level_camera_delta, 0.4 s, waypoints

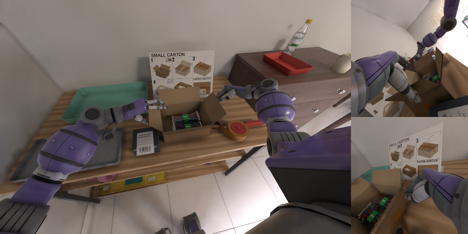R 227 431 481, -75 61 -25, -32 0 95, 0, tips 15 42 124, 22 51 126, 4 50 125, -12 51 122. L -89 392 343, 57 74 36, -70 67 -26, 96, tips 15 10 123, 24 -104 125, 6 -103 125, -10 -40 66. Base. Head -22 50. Camera 566, 0 77 64, 100 0 0

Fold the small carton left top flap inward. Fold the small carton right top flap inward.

R482484495501501497500t500502499i499497499m500499499r500500500 L519489502t500500500i500500500m500500500r500500500 B500500500
